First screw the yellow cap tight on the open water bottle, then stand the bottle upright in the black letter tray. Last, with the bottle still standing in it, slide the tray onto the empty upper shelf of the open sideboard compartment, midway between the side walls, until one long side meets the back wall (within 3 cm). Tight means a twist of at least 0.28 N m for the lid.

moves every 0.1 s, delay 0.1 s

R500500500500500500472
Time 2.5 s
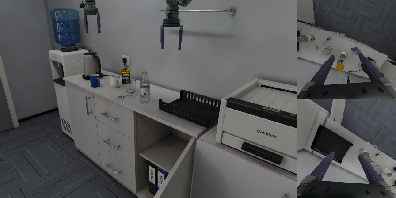C523 R528548529500600500405500531080e535485474 L408536612500600500405500530080e382470563

R500498504500497500500 L502500498500498498500
R499496509501492499500 L506501495501494496500
R498492518502483499500 L513502490501488492500
R496487529503474499500 L519503484501482487500
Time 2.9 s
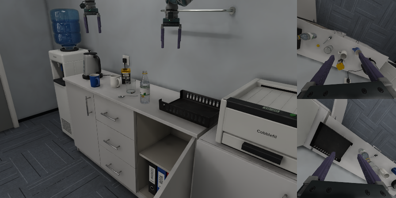C523 R528547532501600501402501522068e536485476 L410536610504600501403504524080e381471562

R495482538503466497500 L526503478500477483500
R494479543504459496500 L531503474498473479500
R493476545504455495500 L534503473496471477500
R491475544504455495500 L535502473494471476500
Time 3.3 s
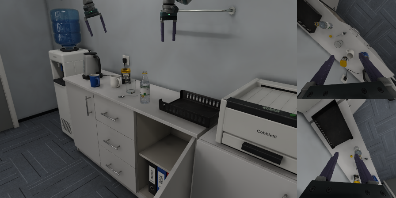C523 R526539549504600507405506469052e538484489 L421537601529595506405530489080e373477553

R488475542503455494500 L536501474491472475500
R488475539503455492500 L537500475489474474500
R486474536503455492500 L537499476487475474500
R485473533503455491500 L538498476485477474500
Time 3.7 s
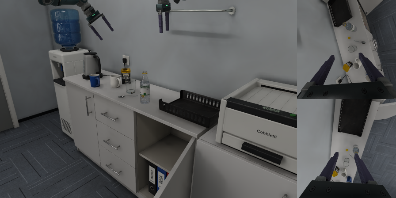C523 R521528566507599514447516417052e537479505 L437537589559580512435556449080e369484539

R483473531502456490500 L539497477483479474500
R482473529502456489500 L540497477482480474500
R480472526501456489500 L540496478480482474500
R479471524501456488500 L541495479479485473500
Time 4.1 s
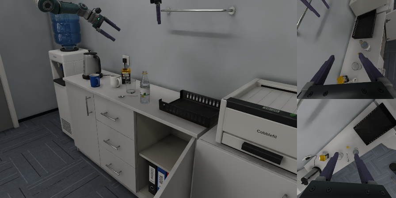C523 R512515581510597523520520404052e534470521 L456536578583553517484553416080e376493523

R476470521501456487500 L542493480478487472500
R475470518500457486500 L542493479477489472500
R476472515500460486500 L539493482478492475500
R479475513500465488500 L534493484480495478500
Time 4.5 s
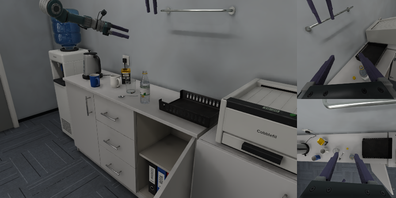C523 R503503588513595529571512431052e531463529 L472534571595526520513526404080e386498515

R484481510500473490500 L526494488484497482500
R489487506500482493500 L517497492489498488500
R493493503500490496500 L509498495494499494500
R497497501500496499500 L504499498
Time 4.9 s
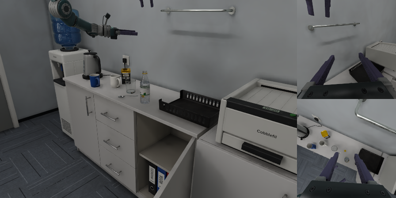C523 R497496592515593534592500461052e526456534 L482531566598507521521500402080e398500512

hold
hold
hold
R500502500 L500501500
R500504500e499505500 L500504500e500504501
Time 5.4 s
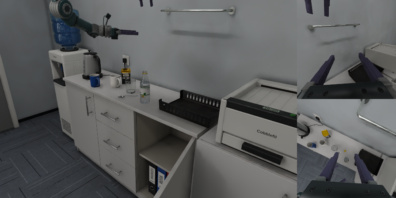C523 R496496592514593534592500462052e527456534 L482531566598507521521500402080e398500512

R501508500e499509500 L500508500e500508501
R500511500e499513500 L500512500e500513501
R500515500e500515501 L500515500e500516500
R500519500e500518501 L500518500e500519500
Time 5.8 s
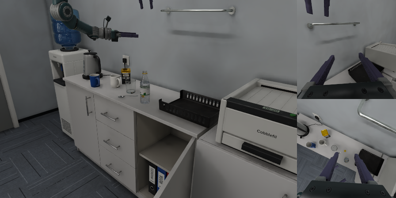C523 R497500592514593534592500462052e526459534 L483536566598507521521500402080e399503512

R500522500e500521500 L500522500e501521501
R500525500e500523500 L500525500e502521502
R500525500e500523499 L500525500e503521502
R500522500e500521500 L500522500e501521501
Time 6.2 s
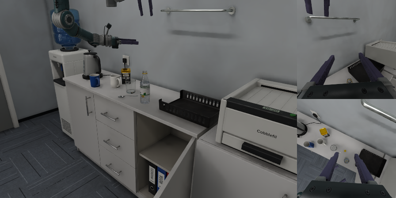C523 R496510592514593534592500462052e526468534 L483545566598507521521500402080e399511513

R500521500e500521500 L500521500e500521501
R500519501e500520500 L499519500e500520500
R500520500e500520500 L500520500e500520500
R500519500e500519501 L500519500e500520500
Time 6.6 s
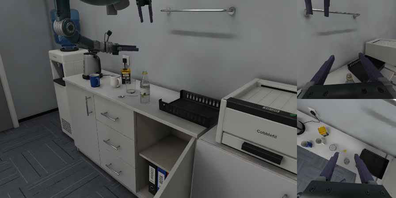C523 R497519592514593534592500462052e526477534 L482554566598507521521500402080e399520513

R500520500e500520500 L500520500e500520501
R500519500e500520500 L500520500e500520501
R500519500e500520500 L500520500e500521500
R500520500e500520500 L500520500e500521500
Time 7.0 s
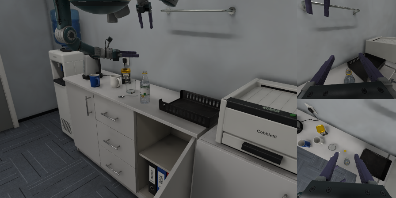C523 R497528592514593534592500462052e526486534 L483563566598507521521500402080e399529513

R500521500e500521500 L500521500e500521500
R500521500e500520500 L500520500e500521500
R500521500e500521500 L500521500e501521501
R500521500e500520500 L500521500e501520501
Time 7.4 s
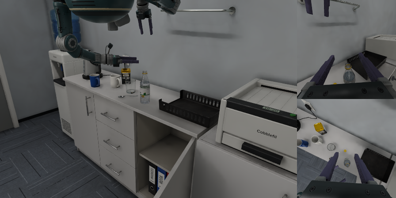C523 R496537592514593534592500462052e526495534 L483572566598507521521500402080e399538513

R500520500e500520500 L500520500e500520501
R500519500e500520500 L500519500e500520500
R500519500e500519500 L500519500e500520500
R500519500e500519500 L500519500e500520500
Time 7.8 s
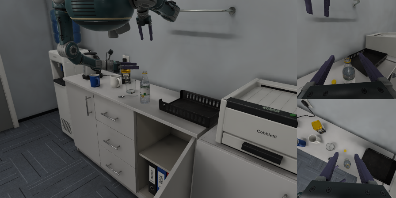C523 R497545592514593534592500462052e526504534 L483581566598507521521500402080e399546513

R500519500e500519500 L500519500e499520500
R500520500e500520500 L500520500e500520500
R500521500e500521500 L500521500e501521501
R500521500e500521500 L500521500e501521501
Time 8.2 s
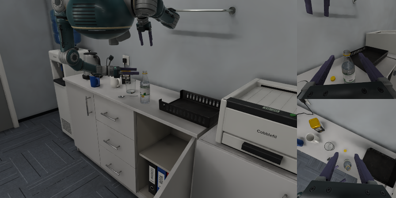C523 R497554592514593534592500462052e526512534 L483590566598507521521500402080e399555513

R500518500e500519501 L500518500e499520500
R500519500e500520500 L500519500e500520500
R500519500e500520500 L499520500e500520500
R500520500e500520500 L500520500e500520500
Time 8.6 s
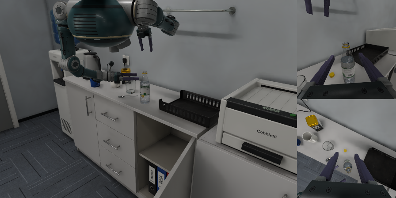C523 R497562592514593534592500462052e526521534 L483598566598507521521500402080e399564513

R500520500e500520500 L500520500e500520501
R500520500e500520500 L500520500e500520501
R500520500e500519500 L500520500e500520500
R500518500e500519501 L500518500e500520499
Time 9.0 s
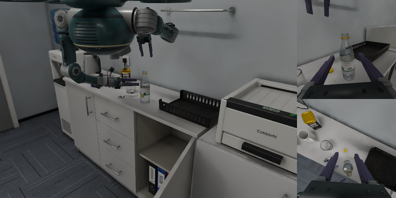C523 R497571592514593534592500462052e526530534 L482607566598507521521500402080e399572513

R500516500e500518501 L500516500e498520499
R500513500e499516501 L500513500e497519498
R500509500e500511501 L500509500e498513499
R500505500e500505500 L500505499e500506500
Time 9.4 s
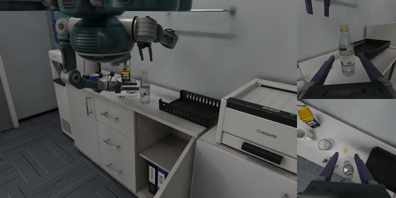C523 R497578592514593534592500462052e526537534 L482613566598507521521500402080e399581512

hold
hold
hold
L504501501500500500497
L509502502
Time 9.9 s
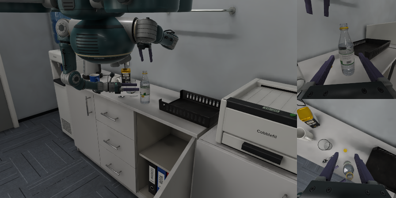C523 R497578592514593534592500462052e526539534 L482614566598507521521500402080e398582512

L516503503
R500500500 L521504504500500500497
L525505506
L525505506500500500497
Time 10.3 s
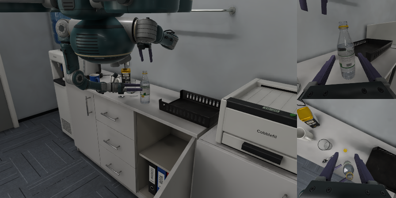C523 R497578592514593534592500462052e526539534 L489615567598507521521500402074e404582515

L522503505
L517502504500500500497
L512502503
L507501502
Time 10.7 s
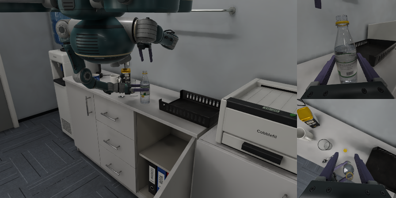C523 R497578592514593534592500462052e526539534 L498616569598506520521500402068e412581520

hold
hold
L500500499500500500497
hold
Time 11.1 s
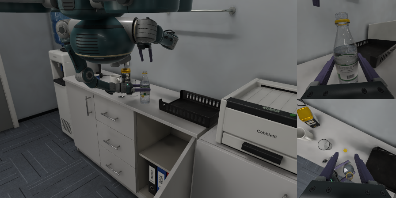C523 R497578592514593534592500462052e526539534 L500616569598507520521500402068e413581521

L500500500500500500497
hold
L500500500500500500497
hold
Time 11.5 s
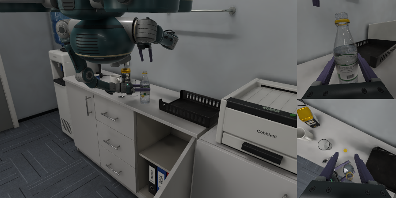C523 R497578592514593534592500462052e526539534 L500616569598507521521500402062e413581521

hold
L500500500500500500497
hold
hold
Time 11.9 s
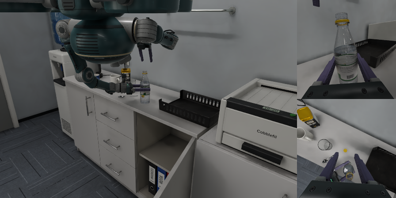C523 R497578592514593534592500462052e526539534 L500616569598507521521500402059e413581521

L500495500
L500489500
L501485500
L501486500
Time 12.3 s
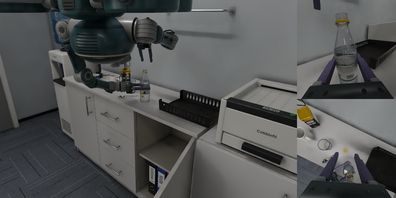C523 R496578592514593534592500462052e526539534 L500613569598507521521500402059e411582519

L500490500
hold
hold
hold
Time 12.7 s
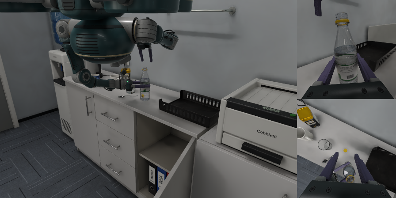C523 R496578592514593534592500462052e526539534 L500611569598507521521500402059e410582518

L498498502
L494497504
R500503500 L488496506
R500508501 L483494508
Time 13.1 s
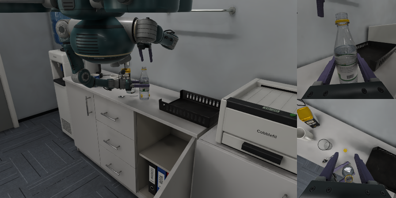C523 R496578592514593534592500462052e526539534 L498610570598507521521500402059e409582518

R500517501 L477492511
R500526501 L474491513
R500537502 L472491513
R500545502 L472490513
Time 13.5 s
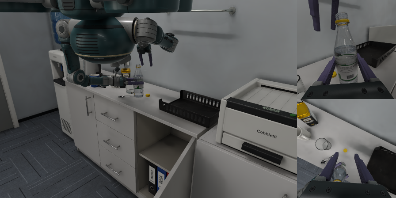C523 R497589593514593534592500462052e526544533 L487606576598507521521500402059e400582520

R500550502 L471490514
R500550502 L472490514
R500550503 L475491513
R500550503 L479493511
